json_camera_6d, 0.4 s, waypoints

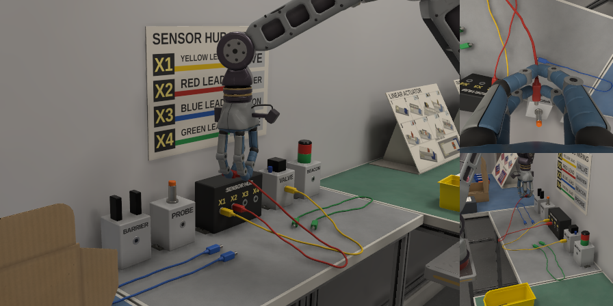R 20 39 1144, 2 97 22, -46 21 -86, 0, tips 19 -2 146, 18 7 148, -18 12 146, -18 -12 146. Camera 513, 1 -97 -24
{"arm": {"position": [0.020, 0.039, 1.144], "rotation": [0.885, 0.083, -0.458, -0.464, 0.207, -0.861], "gripper": 0.000, "thumb": [0.019, -0.002, 0.146], "index": [0.018, 0.007, 0.148], "middle": [-0.018, 0.012, 0.146], "ring": [-0.018, -0.012, 0.146]}}

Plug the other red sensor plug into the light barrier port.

{"arm": {"position": [-0.083, 0.068, 1.089], "rotation": [0.790, 0.114, -0.603, -0.613, 0.176, -0.770], "gripper": 0.000, "thumb": [0.019, 0.022, 0.131], "index": [0.018, -0.031, 0.123], "middle": [-0.018, -0.021, 0.126], "ring": [-0.018, 0.021, 0.126]}}
